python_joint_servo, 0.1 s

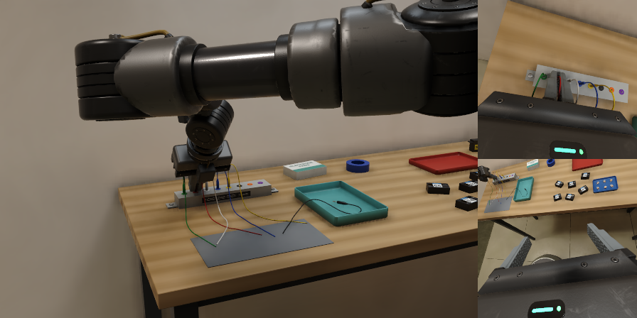R joints 115 36 -100 144 -42 -20 -41, 413 -40 236, 34 68 -65, 86 -51 -7, 110. L joints 105 106 -116 103 -48 -32 -56, 359 760 43, 43 46 -78, 73 -68 0, 4. Torso joints 658. Camera -477 211 391, 85 45 -28, 46 -89 -2
right.servo_j([1.998, 0.626, -1.737, 2.511, -0.733, -0.350, -0.715])
right.gripper.move(0.110)
left.servo_j([1.837, 1.842, -2.020, 1.792, -0.843, -0.557, -0.981])
left.gripper.move(0.004)
torso.move(0.658)

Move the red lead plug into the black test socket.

left.servo_j([1.837, 1.843, -2.010, 1.793, -0.855, -0.554, -0.978])
left.gripper.move(0.000)
